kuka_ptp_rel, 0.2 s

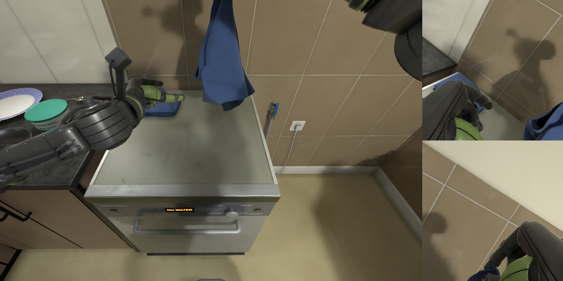R joints 119 12 -90 68 47 -71 75, 676 -26 469, 62 3 -78, 78 -17 61, 0, tips 14 38 123, 17 52 124, 7 45 63, -10 43 56, -22 42 51. L joints 68 47 -62 131 18 -79 143, 536 111 268, 65 -66 -38, -72 -70 -1, 53, tips 15 -1 124, 15 -93 126, 6 -44 74, -10 -40 66, -21 -39 60. Torso joints 409. Base. Head 0 46. Camera 104 1 529, 69 0 -72, 0 -100 0

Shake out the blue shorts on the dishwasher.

R: PTP_REL {A1 -0.07, A2 -1.00, A3 -0.42, A4 -0.97, A5 -0.93, A6 -0.92, A7 1.05}
L: PTP_REL {A1 -0.51, A2 -0.88, A3 -0.06, A4 0.13, A5 -1.89, A6 -0.80, A7 1.41}
